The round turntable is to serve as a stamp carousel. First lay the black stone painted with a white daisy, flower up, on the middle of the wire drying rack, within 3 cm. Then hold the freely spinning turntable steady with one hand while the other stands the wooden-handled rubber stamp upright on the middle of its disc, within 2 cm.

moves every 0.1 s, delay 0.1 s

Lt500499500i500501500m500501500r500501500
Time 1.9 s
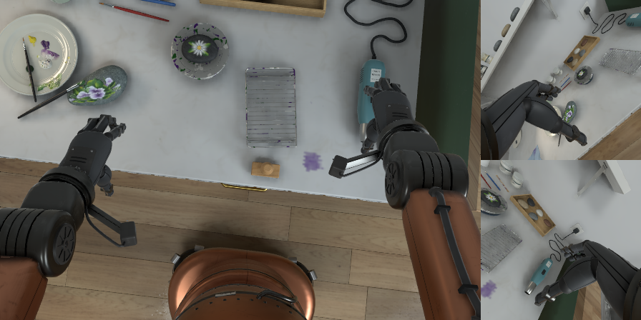C585 R551663282500600500512500599081t513490603i518589604m503590605r489590602e545576192 L453654266501600500487500401081t513510603i518411604m503411605r489410602e442568176

L501502502t500495501i500503501r500503500
L502505506t500482504i500510503m500506501
L504510513t500499500i500501500m500502500
L506516519
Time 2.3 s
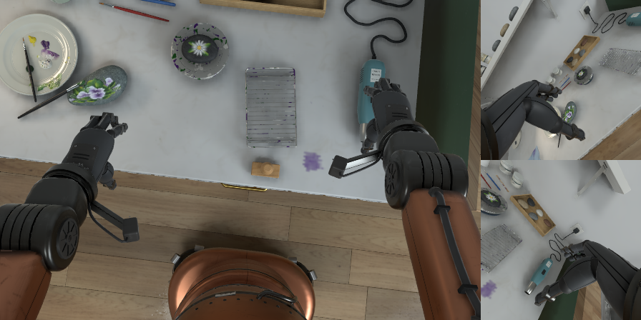C585 R551663282500600500512500599081t513490603i518589604m503590605r489590602e545576192 L454657269500600500487500401072t513500606i518417606m503414606r490413602e444568180

L508522524500500499500
L510527530
L511531535500500499500
L512533537500500498500t500501500
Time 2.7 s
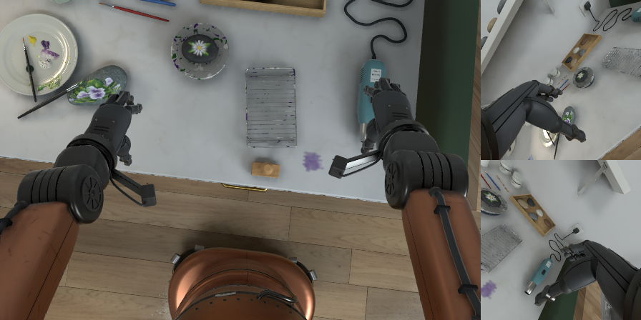C585 R551663282500600500512500599081t513490603i518589604m503590605r489590602e545576192 L458668281501600500487500401079t513507604i518417606m503413605r489413602e448574197

L513533537
L513533537501500498500
L513532537
L512532538
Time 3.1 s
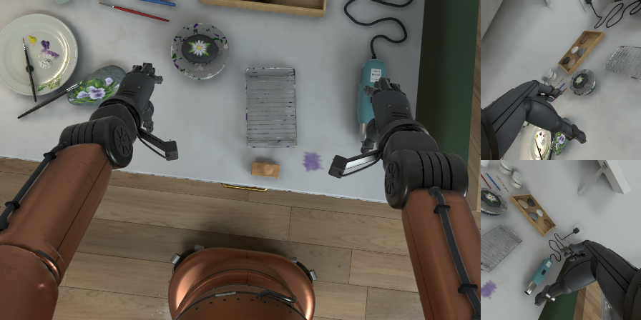C585 R551663282500600500512500599081t513490603i518589604m503590605r489590602e545576192 L464682297504600500487500401080t513508604i518417606m503413605r489413602e450586216

L513532538501500499500
L513531538501500498500
L512530538
L512529539500500499500
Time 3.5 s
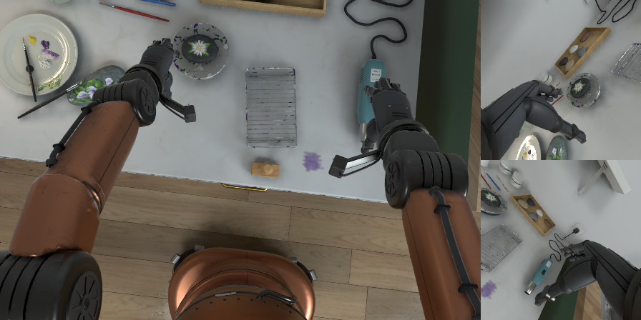C585 R551663282500600500512500599081t513490603i518589604m503590605r489590602e545576192 L469696314506600500487501401080t513508604i518417606m503413605r489413602e454602230

L513527537
L511523532501500499500
R500499499 L509517525
L506511517
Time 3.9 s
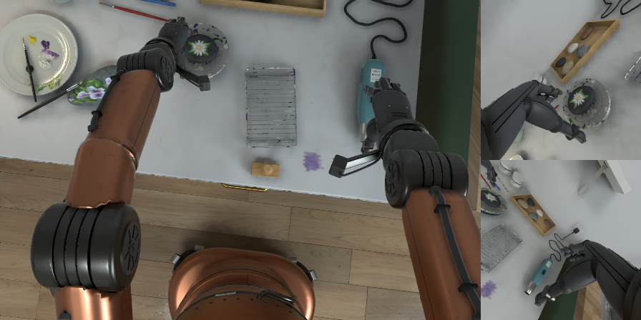C585 R551663282500600500512500599081t513490603i518589604m503590605r489590602e545576192 L474706328507600500487501401080t513508604i518417606m503413605r489413602e459619239

L504506510
hold
L500500501
L500499500
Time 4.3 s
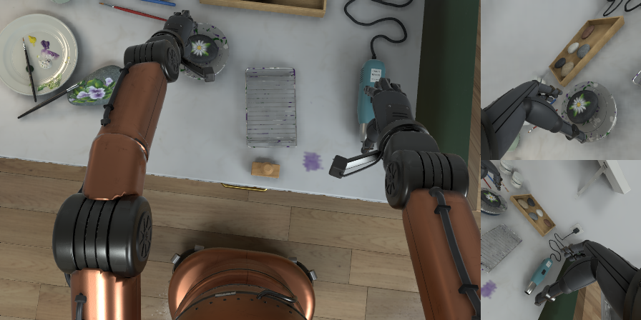C585 R551663282500600500512500599081t513490603i518589604m503590605r489590602e545576192 L475707331507600500487501401080t513508604i518417606m503413605r489413602e460623240

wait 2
L501500500
L504502501
L507506502
L510513503
L510518503
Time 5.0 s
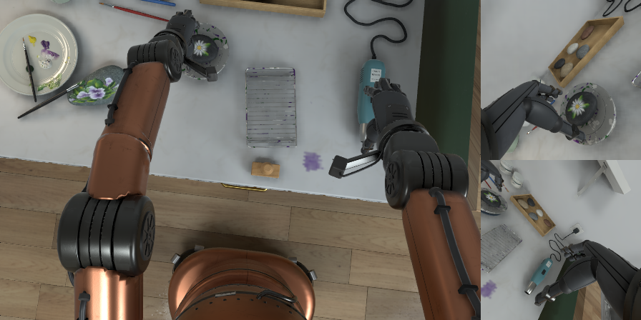C585 R551663282500600500512500599081t513490603i518589604m503590605r489590602e545576192 L477709331507600500487501401080t513508604i518417606m503413605r489413602e462627241

L507519502
L502516501t500494500i500501499m500506500r500506500
L500511500t500487500i500507499m500512500r500512500
L500507499i500507499m500512500r500512500
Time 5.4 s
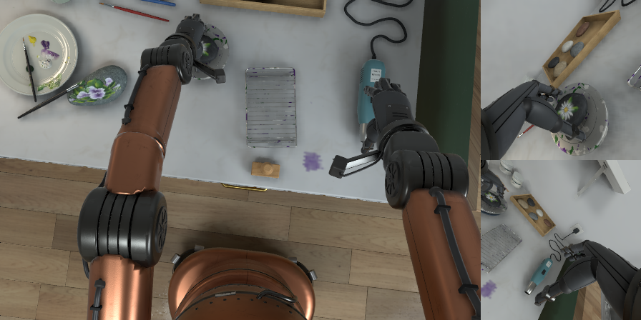C585 R551663282500600500512500599081t513490603i518589604m503590605r489590602e545576192 L480717332507600500487501401074t513504605i517419607m503416605r490416602e464633242

Lt500495500m500505500r500505500
Lt499500500i500492499m500505500r500504500
Lt500491500i500501500m500502500
Lt501482499i500507501m500505500
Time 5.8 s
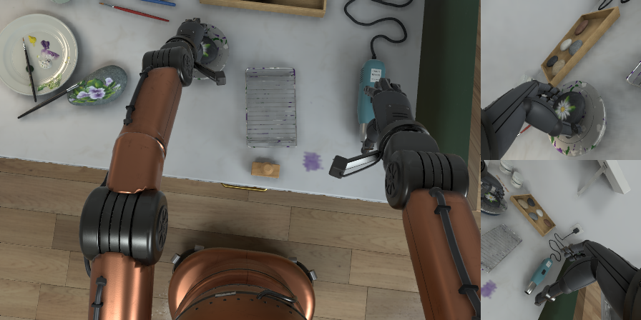C585 R551663282500600500512500599081t513490603i518589604m503590605r489590602e545576192 L480718332507600501487501401064t513498604i518419606m503424605r490425602e464633242

Lt501475498i500514501m500506500
Lm500508500
Li500511500m500510499r500504500
L500497500
L500493500i499511500
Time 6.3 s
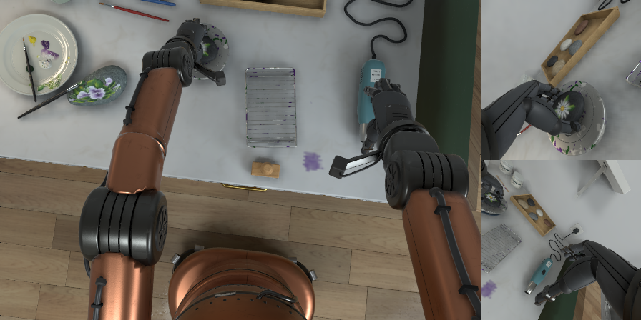C585 R551663282500600500512500599081t513490603i518589604m503590605r489590602e545576192 L480718332507600500487501401058t513494605i518423606m503423605r489427602e464633242

L502484499
L504478498
L505480496
L504486496
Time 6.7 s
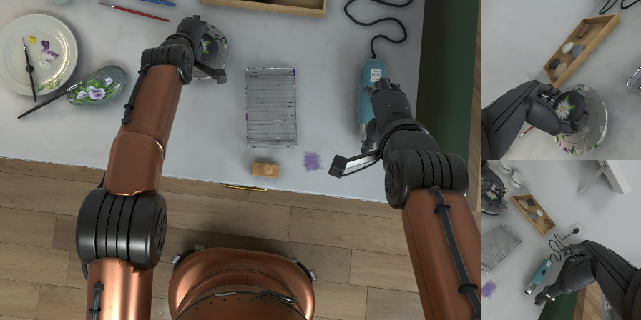C585 R551663282500600500512500599081t513490603i518589604m503590605r489590602e545576192 L481712331507600500487501401058t513494605i517424606m503424605r489427602e465627241

hold
L501497499
hold
hold
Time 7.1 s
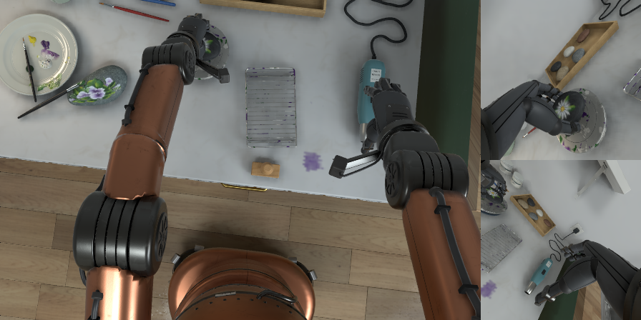C585 R551663282500600500512500599081t513490603i518589604m503590605r489590602e545576192 L482709330507600500487501401058t513494605i517424606m503424605r489428602e465625240

L504499497
L510499492t499477497m501509499
L521498484
L530498477
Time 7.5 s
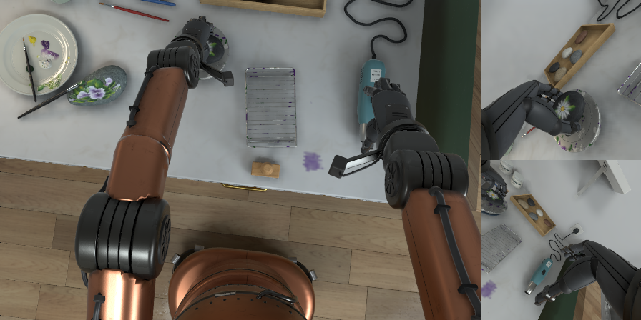C585 R551663282500600500512500599081t513490603i518589604m503590605r489590602e545576192 L486709327507600500487501401058t513494605i517424606m503423605r489427602e468622239

L536498472
L540499469
L541499468
L541500467
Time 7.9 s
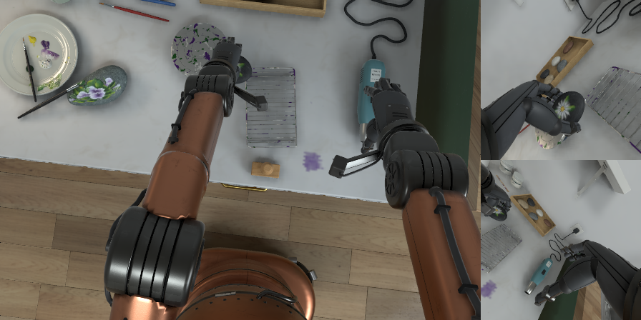C585 R551663282500600500512500599081t513490603i518589604m503590605r489590602e545576192 L503709314507600500487501401058t513494605i517424606m503423605r489427602e481614233

L539504470
L535509473
L525517480
L516523487
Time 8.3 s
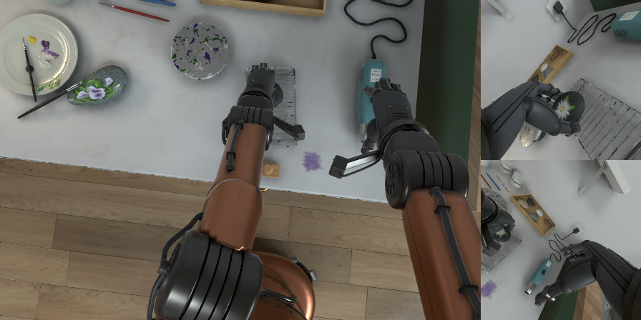C585 R551663282500600500512500599081t513490603i518589604m503590605r489590602e545576192 L517713303507600500487501401058t513494605i517424606m503423605r489427602e494613227

L507524494
L504519497
L501513499
L500508499
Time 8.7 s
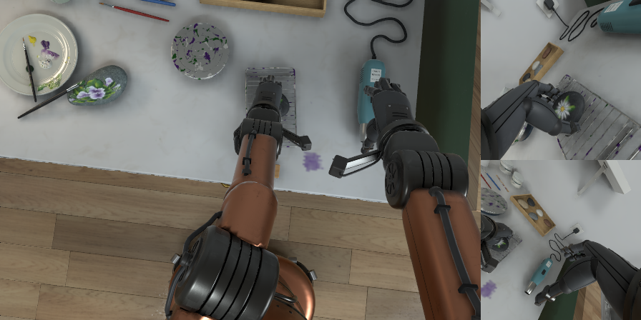C585 R551663282500600500512500599081t513490603i518589604m503590605r489590602e545576192 L519722301507600500487501401058t513494605i517424606m503423605r489427602e496619228

hold
L500500500
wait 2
Rt500505501i500495501m500494500r500494500 Lt500483498i500508500m500507499
Rt500512501i500488501m500488500r500488500 Lt500494500i500503500m500502500r500501500
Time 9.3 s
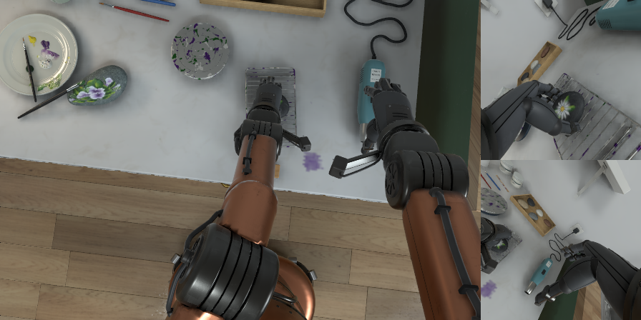C585 R551663282500600500512500599081t513490603i518589604m503589605r489590602e545576192 L519723301507600500487501401058t513494605i517424606m503423605r489427602e496620229

Rt500512501i500487501m500488500r500488500 Lt500501500i500499500m500499500r500499500
Rt500512500i500489500m500488500r500489500 Lt500503500i500497500m500497500r500496500
Rt500511500i500489500m500488500r500488500 Lt500504500i500495500m500495500r500494500
Rt500505500i500498500m500498500r500494500 Lt500512499i500490499m500490500r500487500
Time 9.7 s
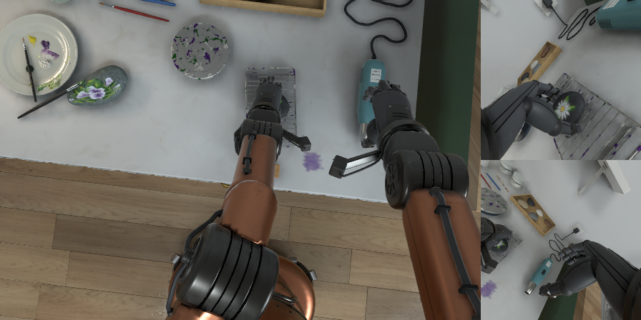C585 R551663282500600500512500599058t513504605i518574606m503575605r490575602e545576192 L519723301507600500487501401063t513497605i518422606m503421605r489425602e496620229

Rt501520498i500489499m500494499r500494500 Lt500510499i500493499m500493500r500490500
Rt500504500i500498500m500498500 Lt500507500i500498500m500497500
Rt501520497i500488499m500492499 Li500501500
Rt500494500i500502500m500498500
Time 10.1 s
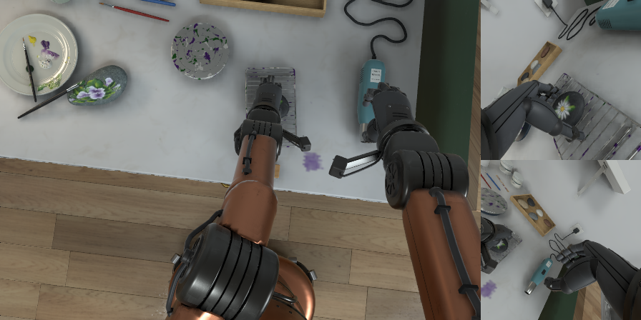C585 R551663282500600500512500599038t513517604i518566605m503569605r490568602e545576192 L519723301507600500487501401081t512508604i518414605m503414605r489414602e496620229

Ri500502500
Lt500499500
hold
hold
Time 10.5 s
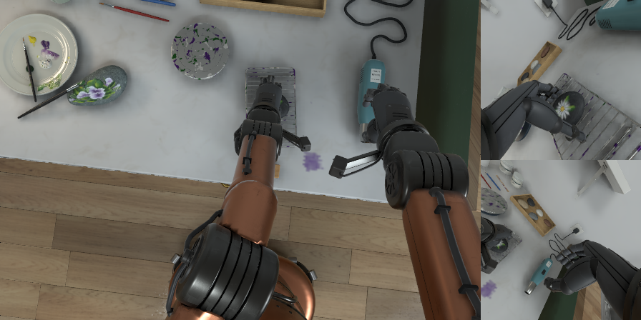C585 R551663282500600500512500599042t513512604i518567605m503567605r490568602e545576192 L519723301507600500487501401080t513507604i518415605m503414605r489414602e496620229

L500499500
L500494500
L498487501t500494500i500507500m500506500r500505500
L493476503t500486500i500513500m500512500r500511500
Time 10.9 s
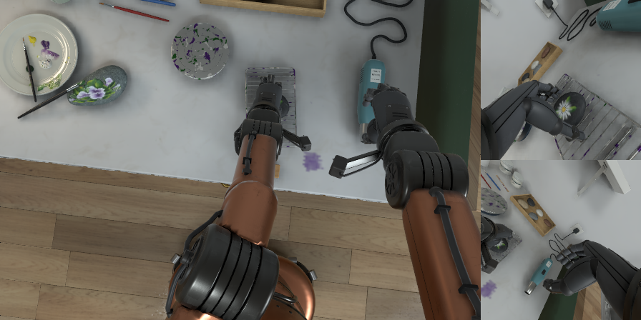C585 R551663282500600500512500599043t513512604i518567605m503567605r490568602e545576192 L519721301507600500487501401077t513506604i518416605m503416605r489415602e496618228

R499500499 L486468507501501500500i500512500m500512500r500511500
R496504498501500501500 L473472513504505499500t500488500i500512500m500512500r500511500
R491510495501501503500 L461482518506509498500t500487500i500512500m500512500r500512500
R483520491503502506500 L454492522509513497500t500487500i500512500m500512500r500512500
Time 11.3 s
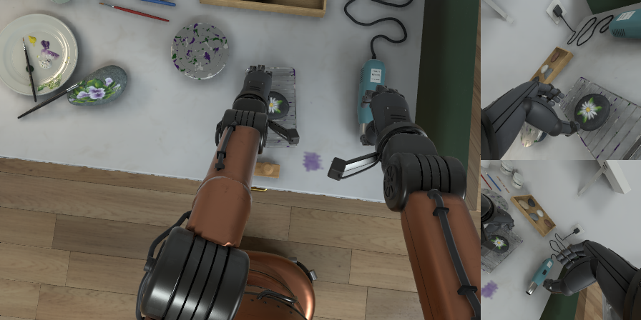C585 R549665281498600501512500599043t513512604i518567605m503567605r490568602e545576192 L509710307508600505481506402045t513490604i518433605m503431605r489430602e481610231

R476529486505503509500 L454499522510514496500t500488500i500512500m500512500r500512500
R472536483506503512500 L456502521511514496500t500490500i500511500m500512500r500512500
R470540481507504514500 L458503521511515496500t500492500i500505500m500505500r500506500
R471539481508504515500 L460503520511515496500t500497500i500504500m500505500r500506500
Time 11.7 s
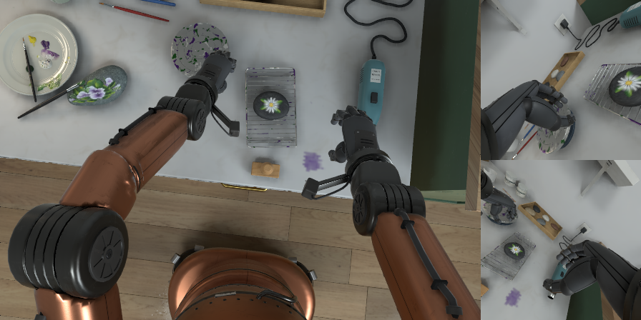C585 R538679274482598510518494598043t513511604i518567605m503567605r490568602e549578196 L490710316515597517461522411019t513477605i518446605m503445606r489444602e445619238

R471538482508504515500 L460503520510514496500t500501500i500501500m500501500
R473536484507504514500 L460504520510513496500t501495498i500505499m500504499
R475534485506503512500 L458504520509511497500t500497499i500502499m500501499e447577480
R478531486505502511500 L458505519508510497500t501490497i500506498m500503498e471569483
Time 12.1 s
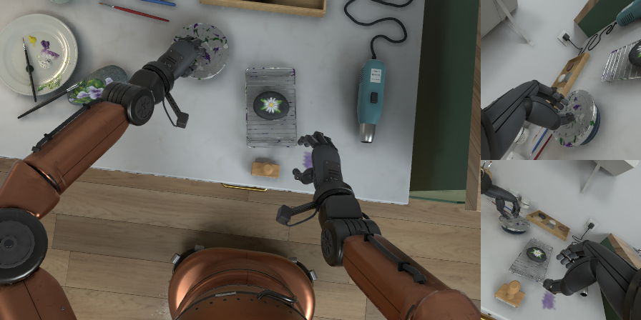C585 R525695268464591521525488596043t513511604i518567605m503567605r490568602e553587207 L473711326523593527446536424012t513473603i518449605m503447605r489447602e417646232

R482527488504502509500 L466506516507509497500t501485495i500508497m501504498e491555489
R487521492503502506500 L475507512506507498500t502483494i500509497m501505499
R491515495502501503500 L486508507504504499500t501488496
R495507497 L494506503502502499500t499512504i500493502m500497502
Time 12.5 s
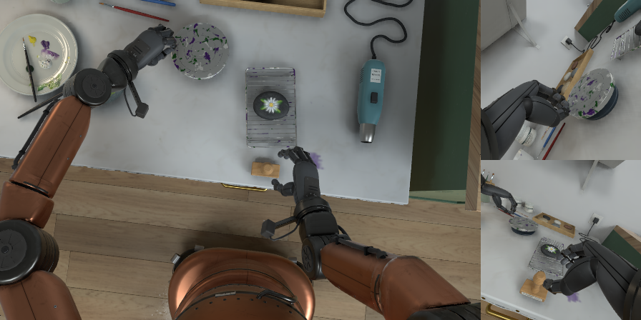C585 R519704264456586526529486595043t513511604i518567605m503567605r490568602e551597215 L461714331529590532440543432000t513461600i518454603m504452603r489447602e415664229

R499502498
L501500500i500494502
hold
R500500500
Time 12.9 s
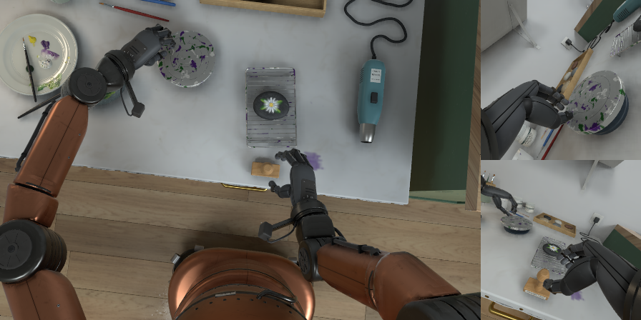C585 R518705264456586526529486595043t513511604i518567605m503567605r490568602e551597216 L461715331530590532440544433013t513474604i518447605m504448605r489447602e416665229

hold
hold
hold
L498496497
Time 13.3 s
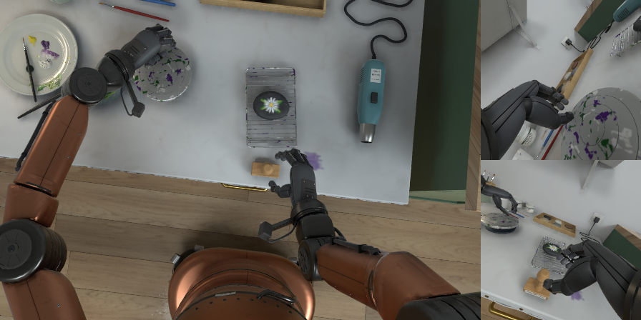C585 R518705264456586526529486595043t513511604i518567605m503567605r490568602e551597216 L461715331530590532440544433014t513474604i518447605m504448605r489447602e416665229

L494492493
L485494485
L477497476500501500500
L471500471
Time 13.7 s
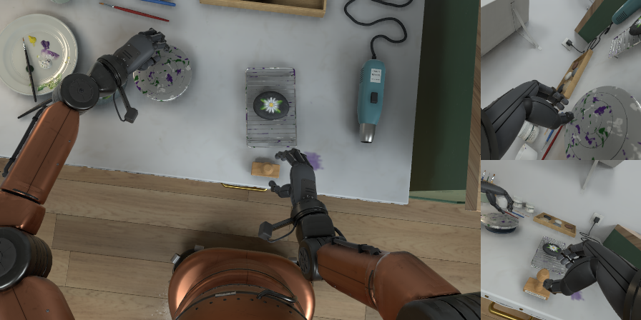C585 R518705264456586526529486595043t513511604i518567605m503567605r490568602e551597216 L455713325529590532440544433014t513474604i518447605m504448605r489447602e408663224

L471501470500501500500
L475504473
L480506478
L490511487
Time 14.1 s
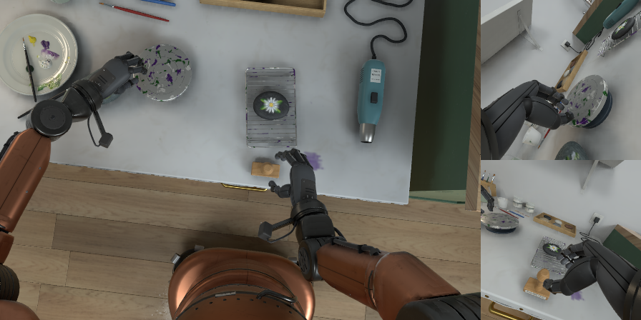C585 R518705264456586526529486595043t513511604i518567605m503567605r490568602e551597216 L444715314529590532439544434014t513474604i518447605m504448605r489447602e397663213

L499515496
L503513501
L503507501500501500500
L504502502
